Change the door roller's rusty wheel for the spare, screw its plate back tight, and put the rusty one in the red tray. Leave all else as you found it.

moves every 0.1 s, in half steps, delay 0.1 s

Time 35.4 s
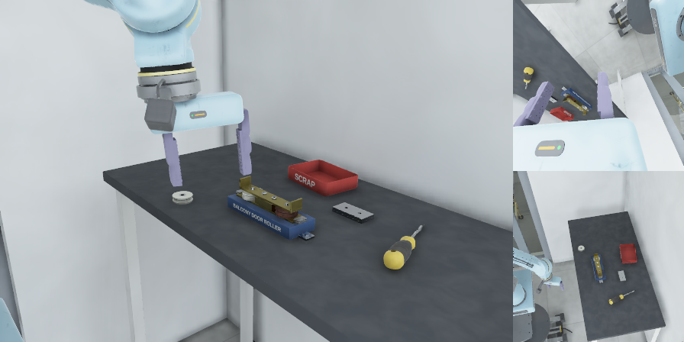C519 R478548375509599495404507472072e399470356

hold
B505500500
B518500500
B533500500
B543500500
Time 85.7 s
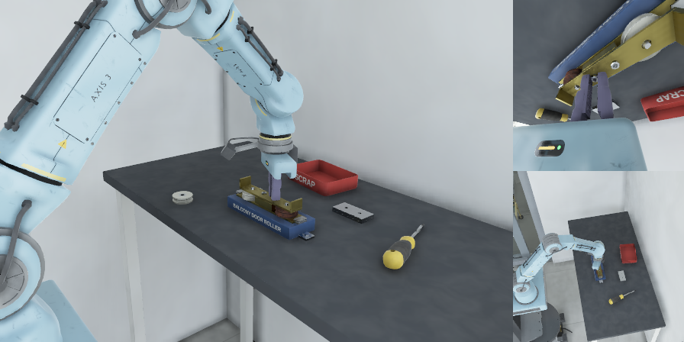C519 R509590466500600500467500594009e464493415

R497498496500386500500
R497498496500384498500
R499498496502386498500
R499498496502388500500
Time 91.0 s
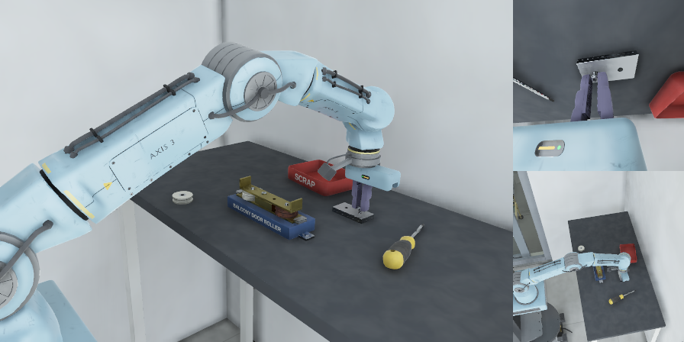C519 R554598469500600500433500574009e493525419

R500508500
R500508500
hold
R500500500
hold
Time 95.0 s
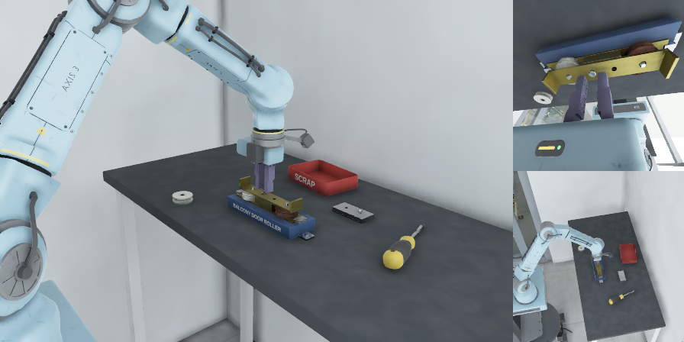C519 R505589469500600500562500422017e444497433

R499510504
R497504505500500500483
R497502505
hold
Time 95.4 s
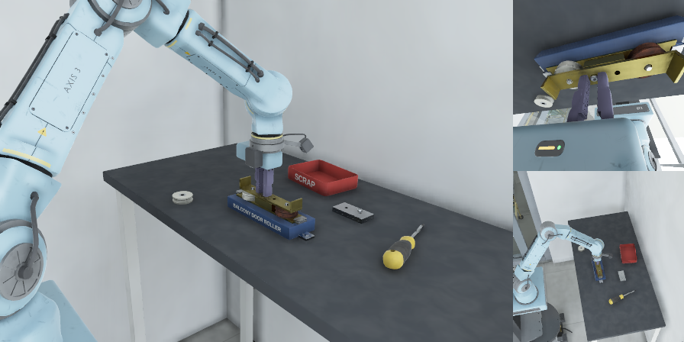C519 R505590470500600500561500421010e444498435

hold
R500500500
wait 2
R502500502500458500500
R503500504500416500500
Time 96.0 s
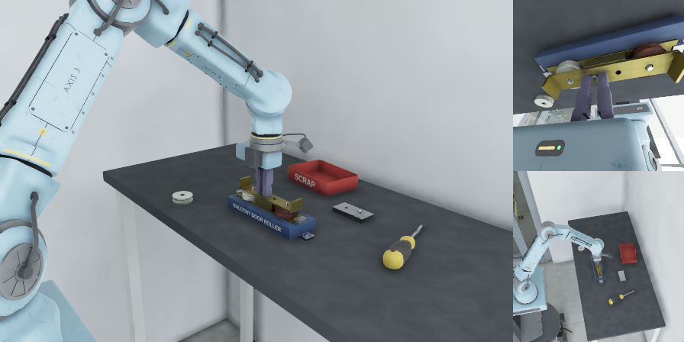C519 R505590470500600500561500421009e444498435

R503500504500398500500
R501500504500388500500
R501500506500386500500
R499500506500384500500
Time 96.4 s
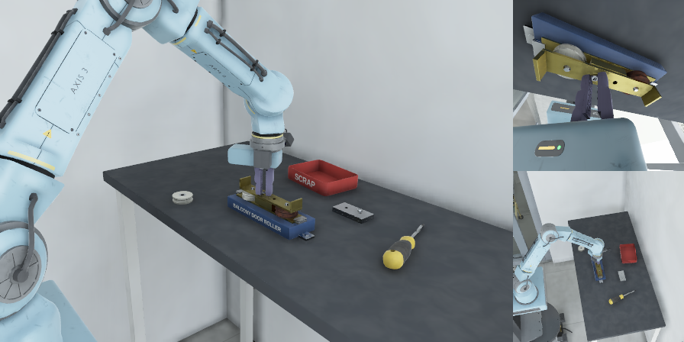C519 R505591471500600500598500481009e449496430

R497500505500388502500
R497498505500386502500
R495498505500386500500
R494498503500386500500
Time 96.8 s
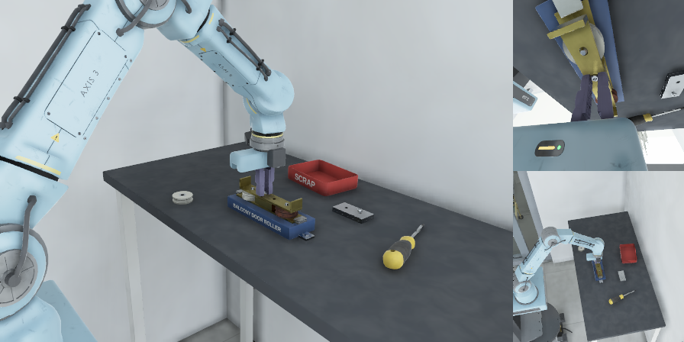C519 R505591472500600500576500565009e456495424

R492498503500384500500
R492498501500386500500e530498471
R492498499500386500500
R494498499500384500500
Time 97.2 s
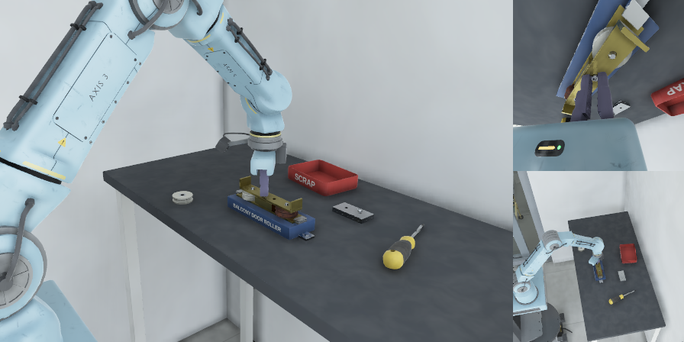C519 R505591472501600500500500600009e461494419

R493498497500386500500
R493498497500384500500
R495498495500386500500
R495498495500384500500
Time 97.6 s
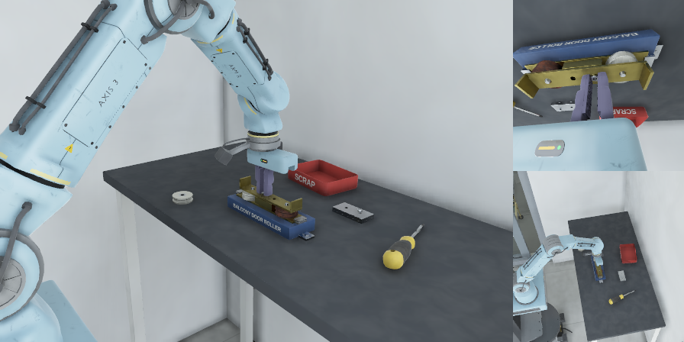C519 R504591472501600500423501564009e467494414

R497498494500386500500
R497498494500390500500
R499498494500392500500
R501498494500394500500
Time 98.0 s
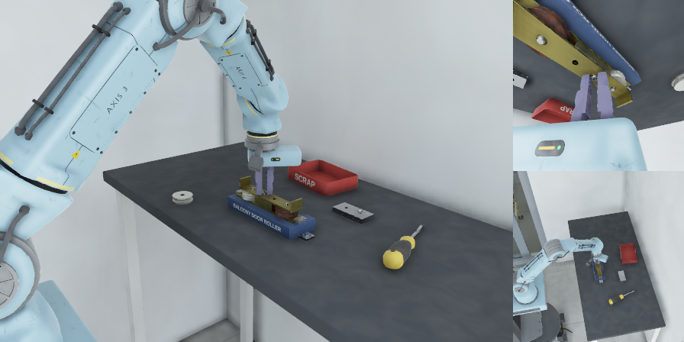C519 R503591471501600500402501482009e472495409

R501498496500390500500
R503498495500390500500
R504498497500392500500
R504498497500394500500
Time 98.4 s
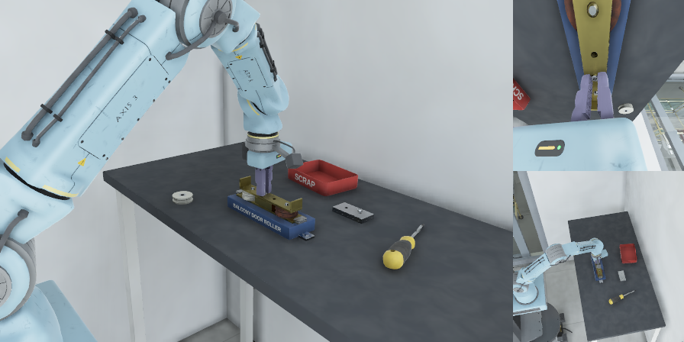C519 R504591470500600500446501416009e478498404

R504498499500410500500
R502498500500436500500e520512487
R502498500500464500510
R500498500500484502507
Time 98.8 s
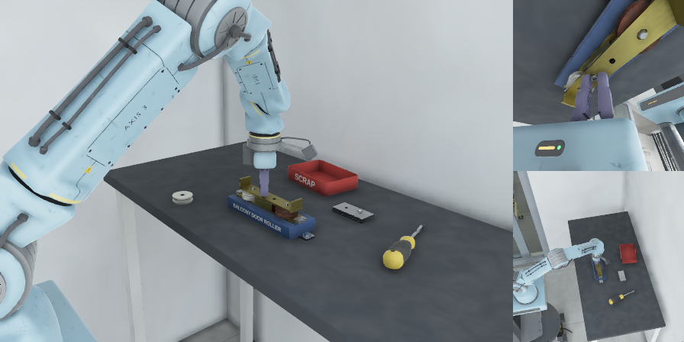C519 R504591470500600500509500400009e483500401

hold
hold
R498500500500524500500
R495500497500562500500
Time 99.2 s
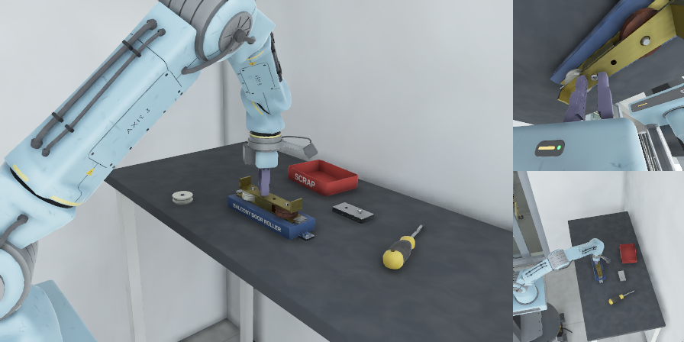C519 R504590470500600500516500401016e484501400

R493500495500590500500
R493500497500602500500
R494500503500606500500
R495500505500606500500
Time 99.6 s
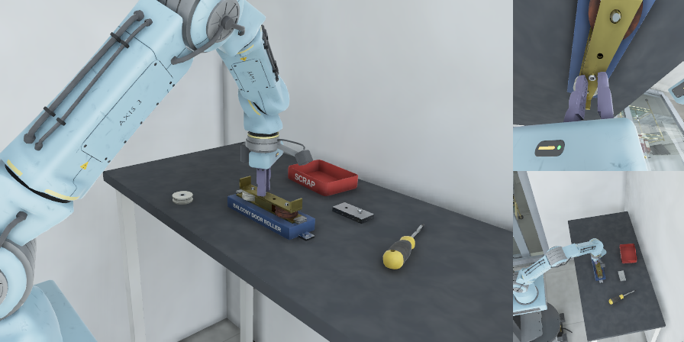C519 R503590469500600501457500410016e479498403

R495500507500610500500
R497500507498608500500
R499500508498608500500
R499500508500610500500
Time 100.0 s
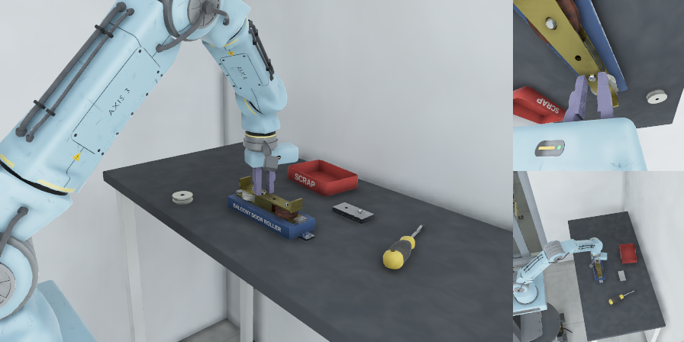C519 R502590470500600500405500470016e473495408

R499500508500610500500e479496519
R501500506500612500500
R505500505498614500500
R507500507498616500500
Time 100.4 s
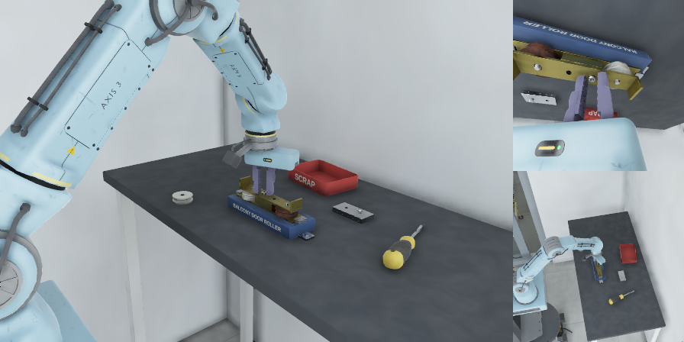C519 R502590472500600500420500561016e466494414

R507502505500614500500
R507502503500614500500
R508500501500614500500
R510500499500614500500
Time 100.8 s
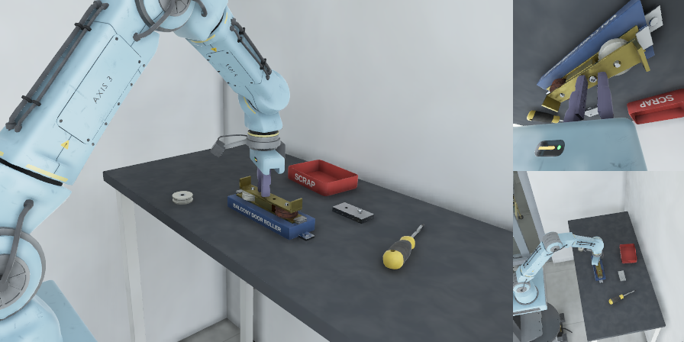C519 R504590473500600500485500599016e462494419

R508500497500612500500
R506500497500616500500
R505500495500616502500
R505500493500616502500e480504517
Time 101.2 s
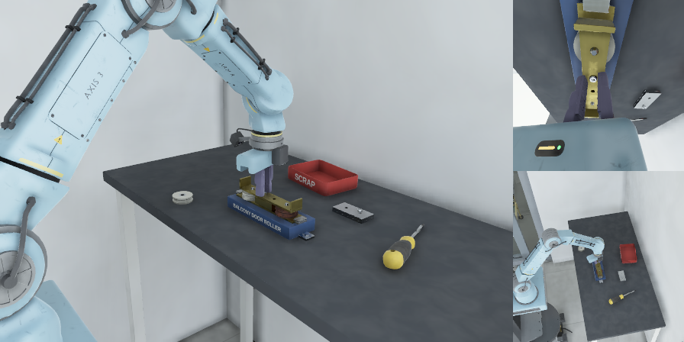C519 R505590473500600500566500575016e457495424

R505500491498612500500
R503500490498614500500
R499500492500614500500
R497502492500616500500
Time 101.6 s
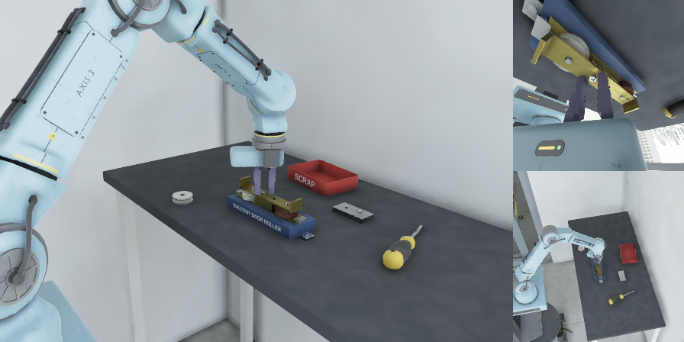C519 R506590471500600500600500498016e451496429

R495502495500608500500
R495500497500582500500
R494500501500552500492
R496500503500524500500
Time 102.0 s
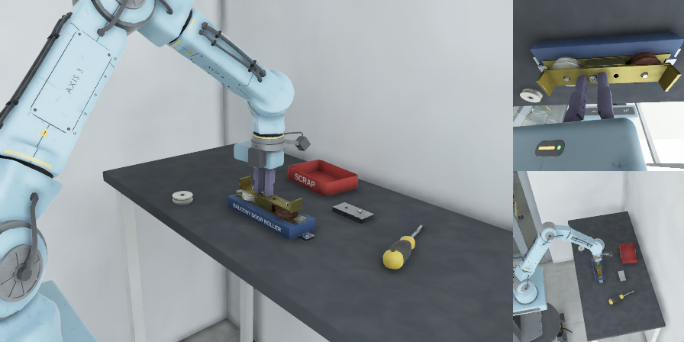C519 R505590470500600500570500428016e445498434

R498500500
R500500500500500500500
R500500500500500500497
hold
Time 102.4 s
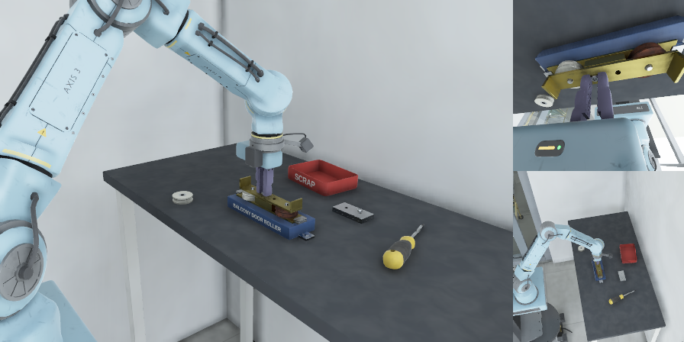C519 R505590470500600500561500421010e444498435

hold
hold
R500500502500458500500
R502500502500416500500
R501500504500398500500
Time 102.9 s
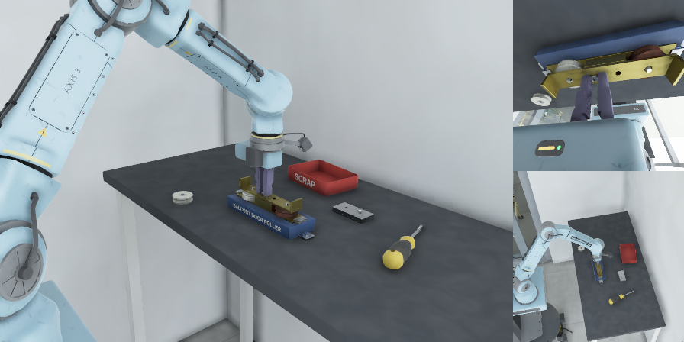C519 R505590470500600500577500436010e446497433

R501500504500388500500e534488469
R499500504500386500500
R499500504500386500500
R497500505500386500500
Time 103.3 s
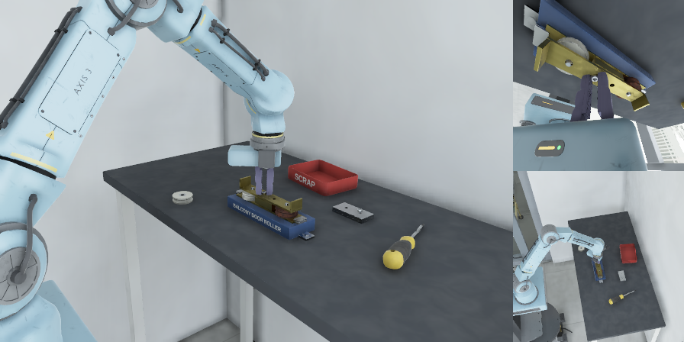C519 R506590471500600500600500504010e451495428

R497500505500386502500
R494500503500386502500
R494498503500386500500
R494498501500388500500
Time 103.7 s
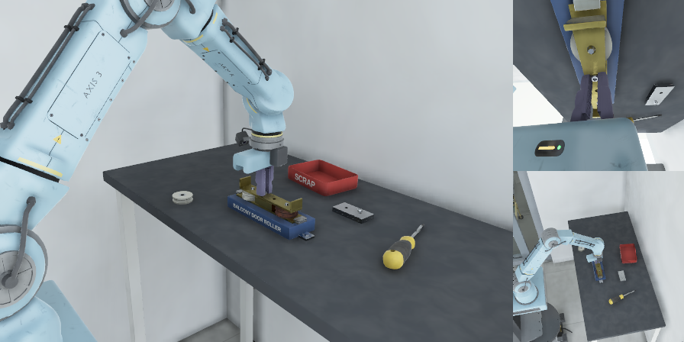C519 R505590472500600500560500580010e457495423

R494498501500386500500
R494498499500382500500
R494498499500384500500
R493498497500386500500
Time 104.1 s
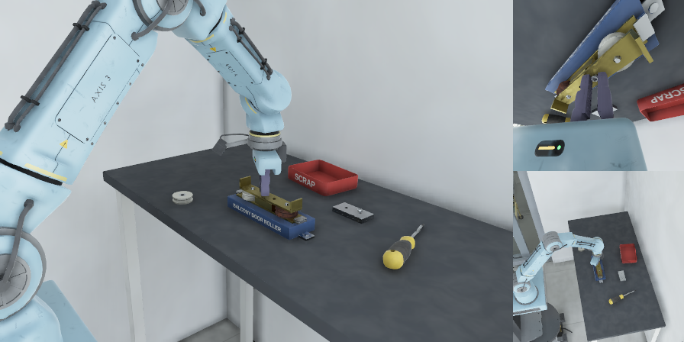C519 R504590472500600500478500597010e462494418

R495498497500384500500
R495498495500384500500
R497498494500388500500e530504471
R497498494500388500500
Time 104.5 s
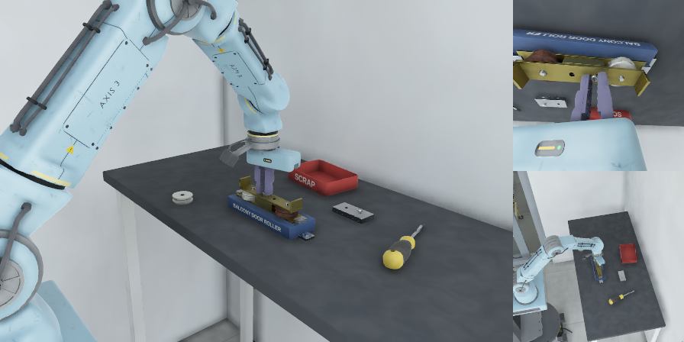C519 R503590472500600500411500546010e468495413

R499498494500390500500
R499498496500392500500
R501498496500390500500
R501498496500392500500
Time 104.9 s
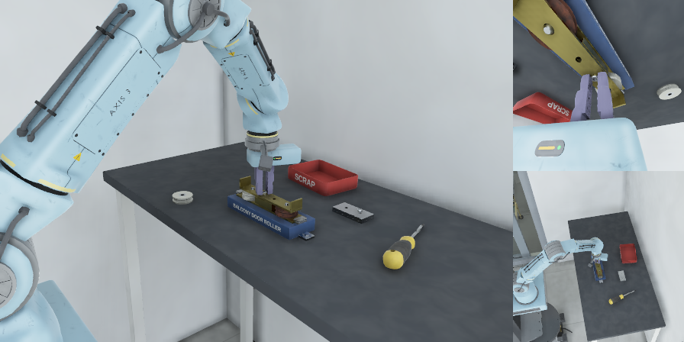C519 R503590471500600500407500464010e474496407

R502498498502396500500
R504498497502396502500
R504498499500396500500
R502498500500410500500
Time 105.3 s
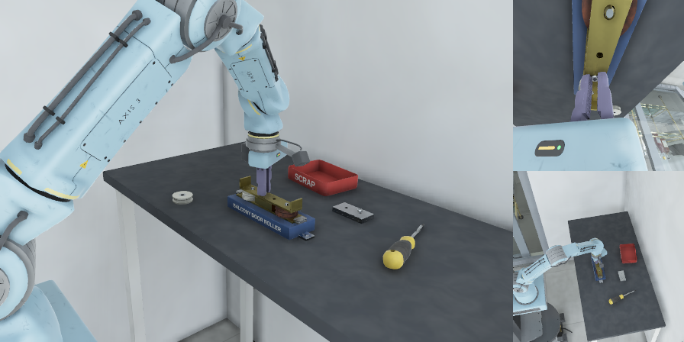C519 R504590470500600500463500407010e479498403

R502498500500434500500
R500498500500460500507
R500498500
R500498500500496502500
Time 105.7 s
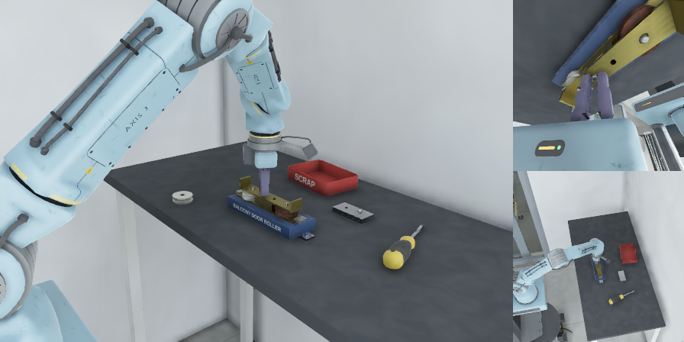C519 R504590470500600500514500401010e483500401

hold
R498500500500520500500
R495500497500558500500
R493500495500590500500e482486505
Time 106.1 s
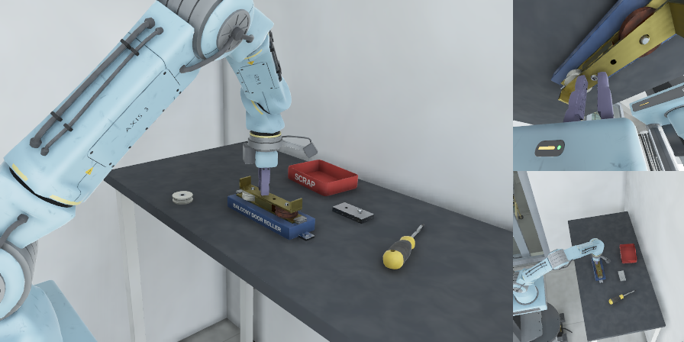C519 R504590470500600500511500401017e482500401

R494500499500602500500
R494502503500604500500
R495500505500606500500
R495500505500610500500
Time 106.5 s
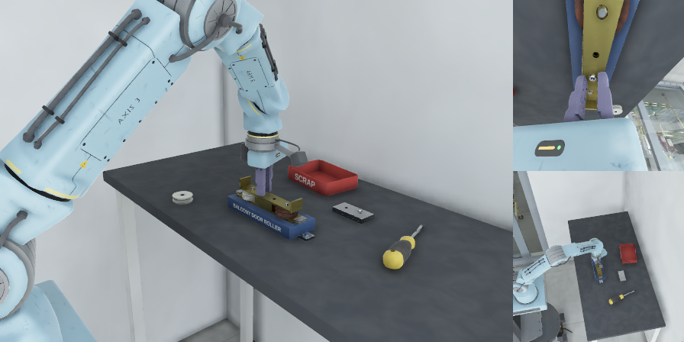C519 R503590470500600500442500419017e478497404

R497500507500610500500
R497500507500610500500
R499500508500608500500
R499500508498608500500
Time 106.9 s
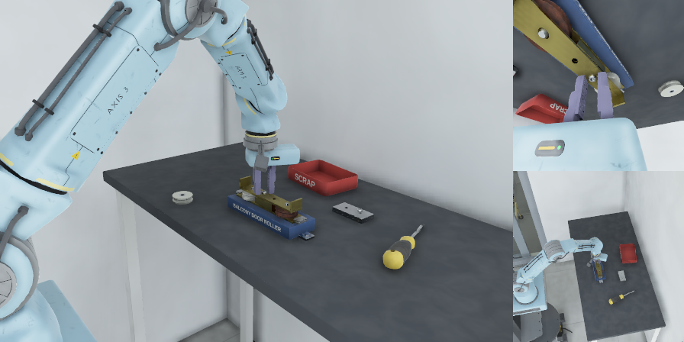C519 R502590471500600501401500489017e472495409

R503500508498612500500
R505500507500612500500
R505500505500614500500
R507500505500614500500
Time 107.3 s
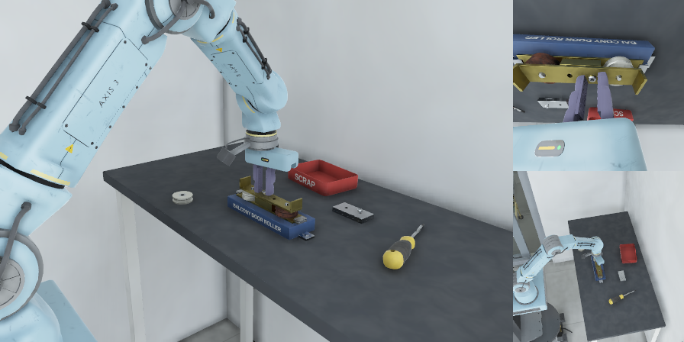C519 R503590472500600500426500567017e466494415

R508500503500614500500e483504521
R508502501498616500500e485504520
R508502499498614500500e481502523
R508500499500614500500e477502524
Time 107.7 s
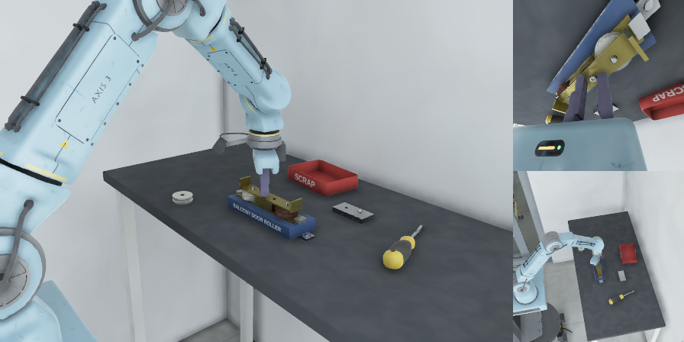C519 R504590473500600500505500600017e461495419

R507500495500614500500
R507500493500616500500
R505500493500616500500
R503500492500614500500
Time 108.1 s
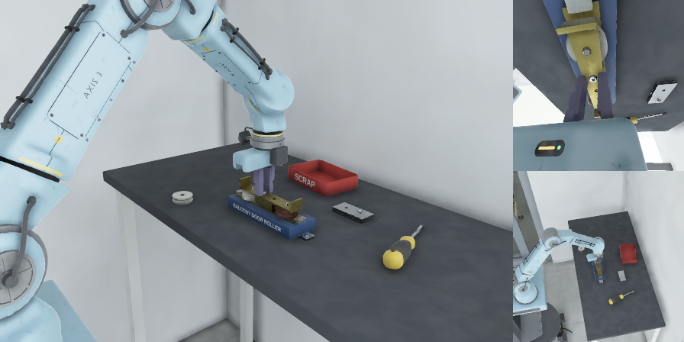C519 R506590472500600500580500560017e456495425

R501500492500614500500
R501500492500612500500
R499502492500614500500
R495502493500610500500
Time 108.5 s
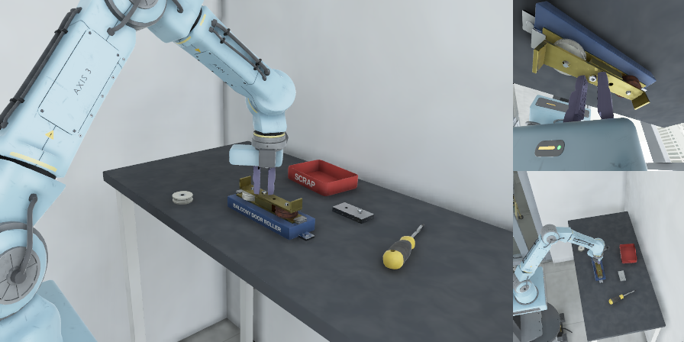C519 R506590471500600500597500477017e450496430

R493500497500586500500
R494500501500554500491
R496500503500528500500
hold
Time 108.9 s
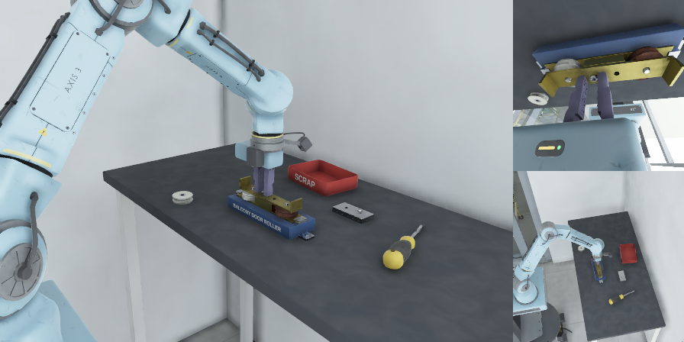C519 R505590470500600500564500423016e444498434

hold
hold
R500500500500500500497
hold
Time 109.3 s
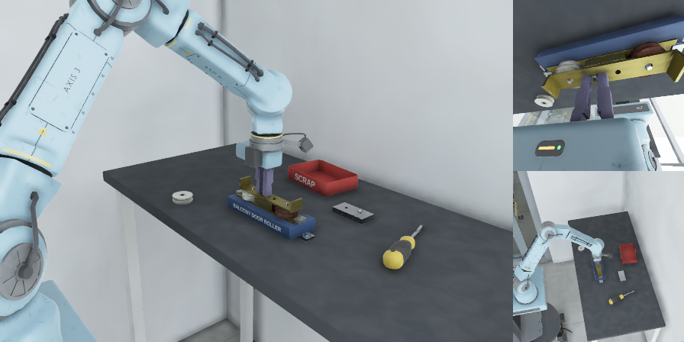C519 R505590470500600500561500421010e444498435

hold
R500500502500458500500
R503500504500416500500e529488474
R503500504500394500500
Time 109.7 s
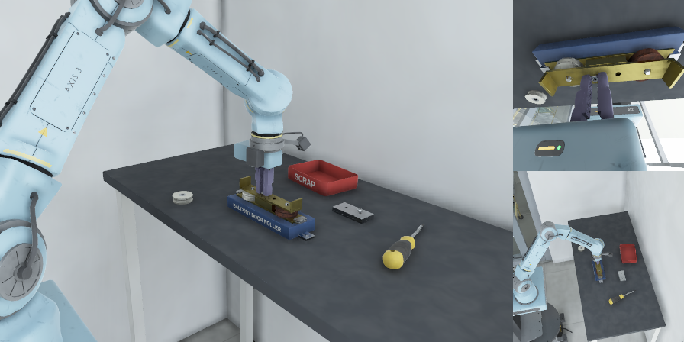C519 R505590470500600500576500435010e445498434

R501500506500386500500
R499500506500384500500
R499498506500386502500
R497498505500386502500
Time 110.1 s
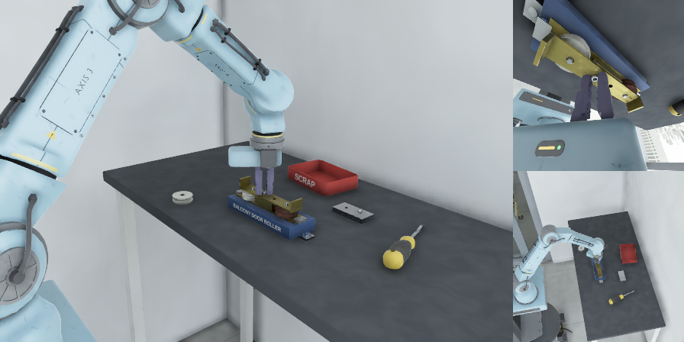C519 R506590471500600499599500515010e451495428

R497498505502384500500
R495498505502386500500
R494498503500386500500
R492498501500386500500
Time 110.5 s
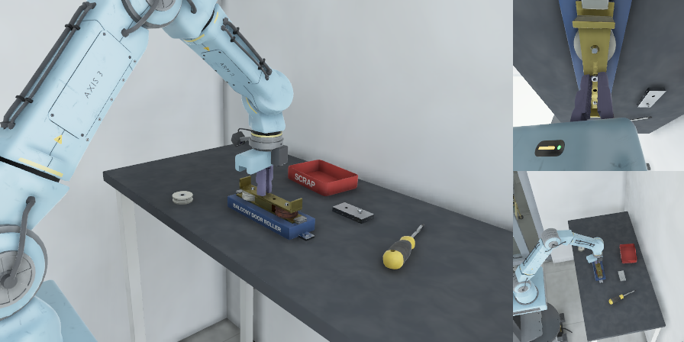C519 R505590472500600500552500585010e457494423

R492498501500384500500
R492498499498386500500
R494498499498386500500
R493498497500386500500
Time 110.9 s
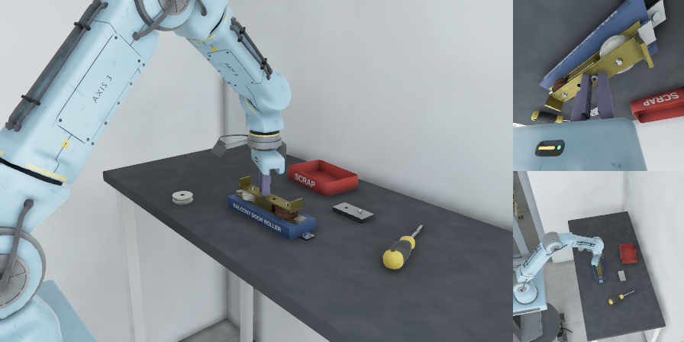C519 R504590472501600500468501595010e462494418

R493498497500384500500e530502469
R495498495500384500500
R497498494500386500500
R497498494500388500500
